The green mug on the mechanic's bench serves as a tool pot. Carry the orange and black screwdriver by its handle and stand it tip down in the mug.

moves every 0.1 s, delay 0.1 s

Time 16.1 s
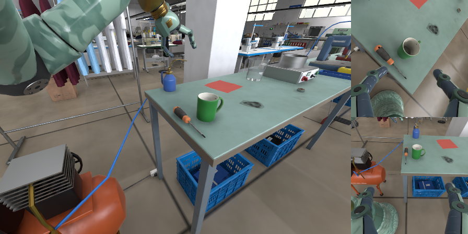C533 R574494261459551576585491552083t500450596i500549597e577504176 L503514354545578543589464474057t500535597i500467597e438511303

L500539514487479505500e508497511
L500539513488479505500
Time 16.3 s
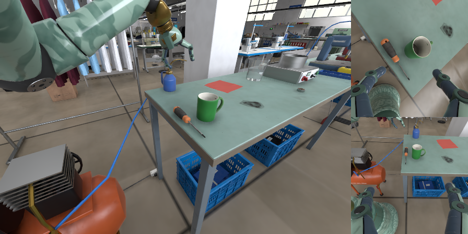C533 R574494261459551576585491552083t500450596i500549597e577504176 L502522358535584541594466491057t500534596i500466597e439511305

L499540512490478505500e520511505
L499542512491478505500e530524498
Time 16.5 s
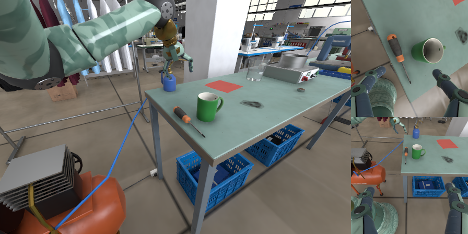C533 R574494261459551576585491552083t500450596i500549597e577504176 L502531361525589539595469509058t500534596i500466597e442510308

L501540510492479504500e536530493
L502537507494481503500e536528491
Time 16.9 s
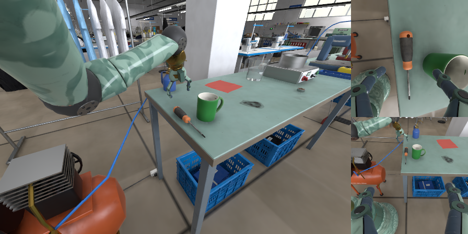C533 R574493259460551576585491551083t500450596i500549597e576504174 L504547364510594534589477539058t500534596i500466597e456521305

L500515502499493500500e517509494
L500506500500497500500e508504497
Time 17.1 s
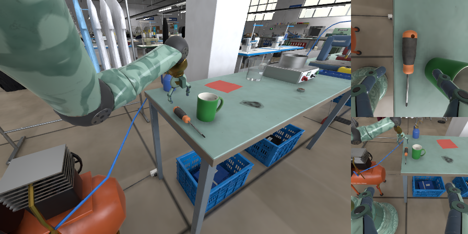C533 R573493259460551576585491551083t500450596i500549597e576504174 L504552365508594532586477546058t500534596i500466597e461524303

hold
hold
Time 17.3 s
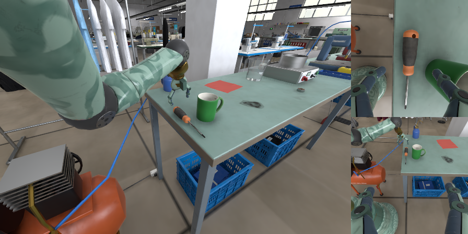C533 R573494259460551576585491551083t500450596i500549597e575504173 L504553365507594533585477547058t500534596i500466597e463525302

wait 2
L498498499
L498498498
hold
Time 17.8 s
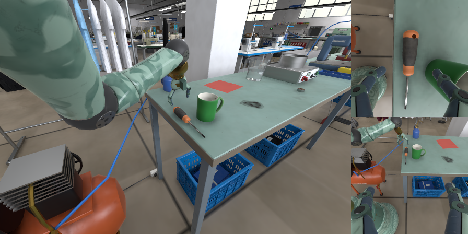C533 R574494259460551576585491551083t500450596i500549597e576504174 L504553365507594533585477547058t500534596i500466597e463525302

hold
L500501500t500499500i500501500
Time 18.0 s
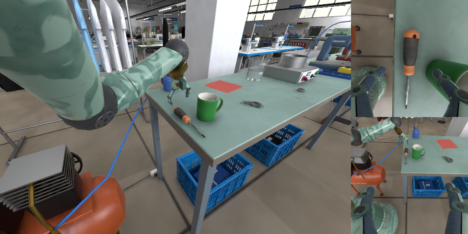C533 R573494259460551576585491551083t500450596i500549597e576504174 L503553365507594533585477547058t500534596i500466597e462525302

L501510502t500495500i500507500e509504498
L503521503t500481498i500527496e517508494
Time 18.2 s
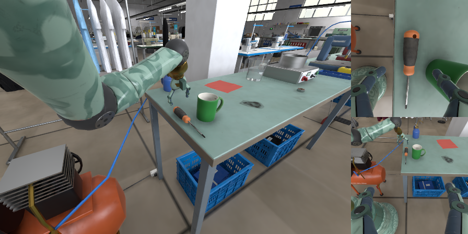C533 R574494259460551576585491551083t500450596i500549597e576504174 L503553365507594533585477547057t500534596i500466597e463525302

L505529505t500495500i500509500e523509493
L504532507500499500500t500504500i500495500e521506496
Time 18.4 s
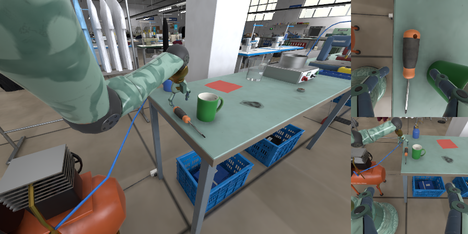C533 R574494261459551576585491552083t500450596i500549597e577504176 L503558367507594533585477548041t500527596i500475597e465528301

L503528507
L502522506
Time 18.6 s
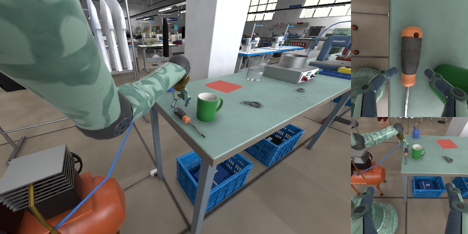C533 R574494259460551576585491551083t500450596i500549597e575504174 L505564368507594532585477548037t500526596i500478596e470529299

L501515504
L500509502
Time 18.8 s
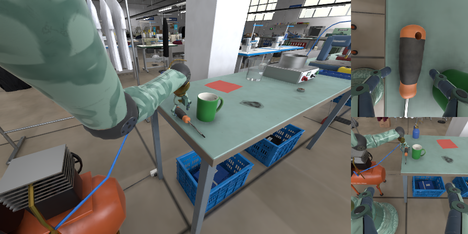C533 R573493259460551576585491551083t500450596i500549597e575504174 L506569369507594532585477548048t500530596i500471597e472528300

L500504501
hold
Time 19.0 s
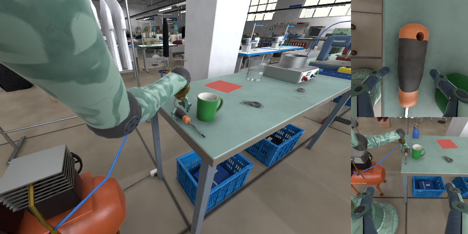C533 R573493259460551576585491551083t500450596i500549597e575504173 L506572370507594533585477548049t500531596i500470597e473528300

hold
hold
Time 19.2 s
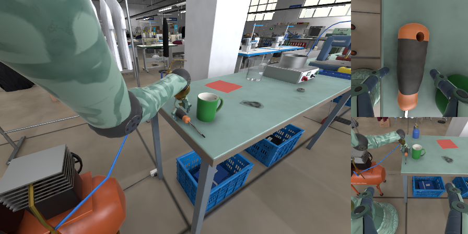C533 R573494259460551576585491551083t500450596i500549597e575504173 L506572370507594533585477548049t500531596i500470597e473528300

Lt500488500i500512500
hold
L499499499t500488500i500512500
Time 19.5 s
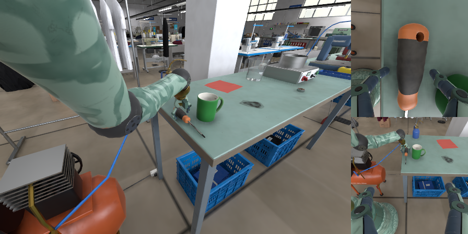C533 R573494259460551576585491551083t500450596i500549597e575504173 L506572370507594533585477548045t500528597i500472597e473528300

Lt500495499i500507499
Lt500481492i500527487
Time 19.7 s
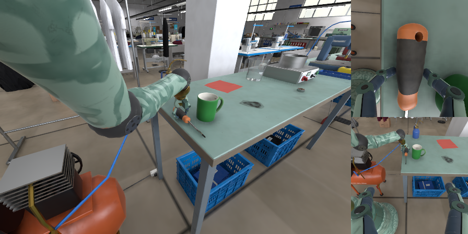C533 R573494259460551576585491551083t500450596i500549597e575504173 L506572370507594533585477548030t500521597i500479597e473528300

Lt500468481i500541469
Lt500465474i500543458
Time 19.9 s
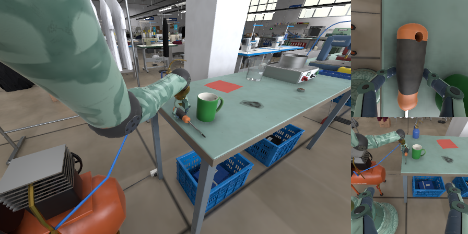C533 R573494259460551576585491551083t500450596i500549597e575504174 L506572370507594533585477548028t500520596i500481596e473528300

Li500543460
L499493499500501500500t500465474i500544457
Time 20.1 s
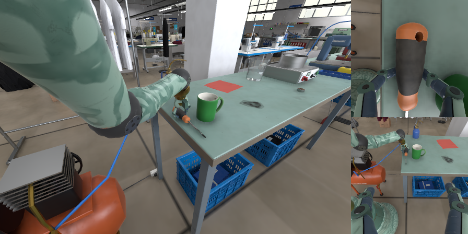C533 R573494259460551576585491551083t500450596i500549597e575504174 L506572370507594533585477548026t500518595i500481596e473528300

L499483499501502500500t500466475
L501471500506504501500
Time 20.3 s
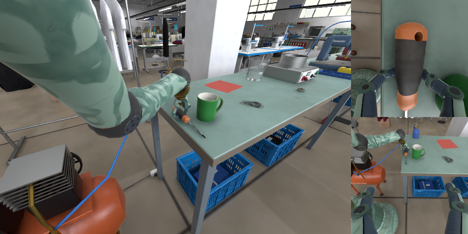C533 R573494259460551576585491551083t500450596i500549597e575504173 L506571370507594533585477548026t500517595i500481596e473528300

L502461500512508502500
L504453501517511503500
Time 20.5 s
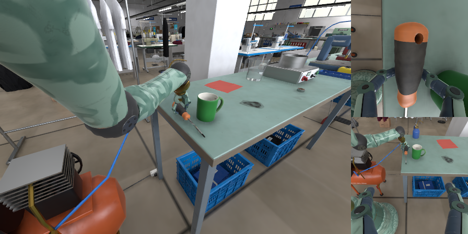C533 R573493259460551576585491551083t500450596i500549597e575504173 L506566370507593536586476544026t500517595i500481596e472528300

L506448503519512503500e485496502
L509446505520512504500e487493508
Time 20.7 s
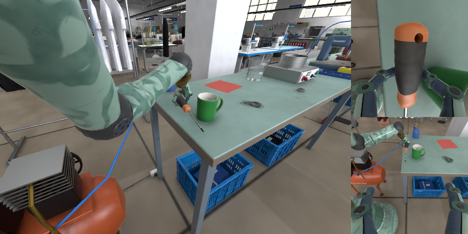C533 R573493259460551576585491551083t500450596i500549597e575504173 L507556371509588546590473534026t500517595i500481596e469528299

L512447506520512505500e492492511
L515448508521511506500e498490514
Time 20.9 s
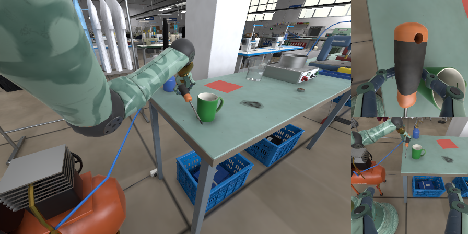C533 R573494259460551576585491551083t500450596i500549597e575504174 L509545372511581558593472522026t500517595i500480596e465527300

L518450511521511507500
L522453514521510508500
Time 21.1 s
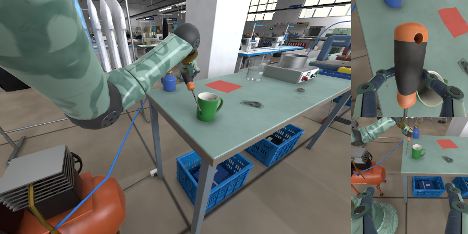C533 R574494261459551576585491552083t500450596i500549597e577504176 L511534375512572569596474511026t500517595i500480596e464526304

L526457517521509509500
L530465519520508509500e517485520
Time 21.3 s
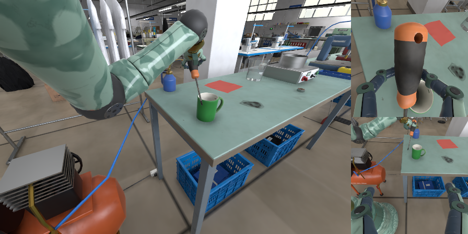C533 R574494259460551576585491551083t500450596i500549597e576504174 L517523377515561578598479498026t500517595i500480596e466522307

L531477520518506508500e520487517
L528488518515505506500e521492511
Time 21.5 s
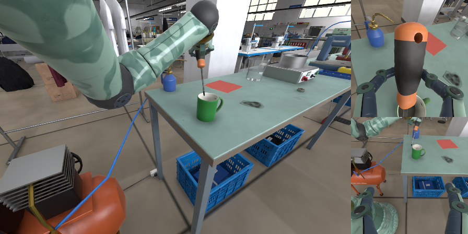C533 R574494259460551576585491551083t500450596i500549597e575504174 L524516382516550585599486490026t500517595i500480596e470519311

L523497514512504505500e518496506
L515501508508502503500
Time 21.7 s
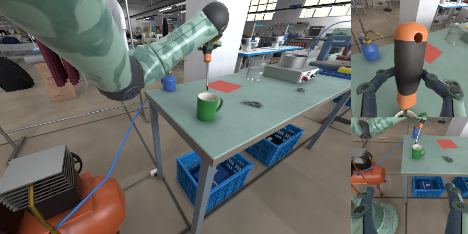C533 R573494259460551576585491551083t500450596i500549597e575504173 L530513386517540590599493485026t500517595i500480596e474517314

hold
Lt500467477
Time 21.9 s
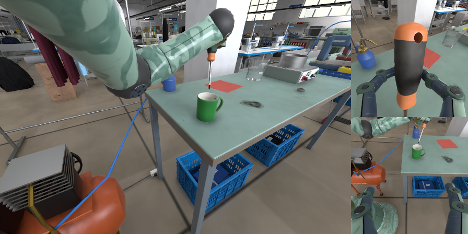C533 R573493259460551576585491551083t500450596i500549597e575504173 L534513388517535592598496483026t500517595i500480596e477517314

L499499499500500500500
hold
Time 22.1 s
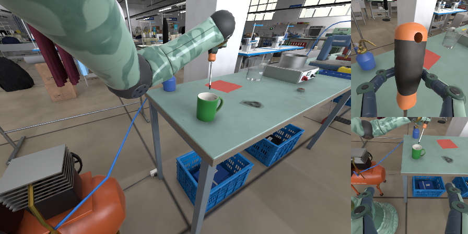C533 R573493258460551576585491551083t500450596i500549597e575504173 L534513388517534592598497483026t500517595i500480596e477517314

hold
L498511495499500501500
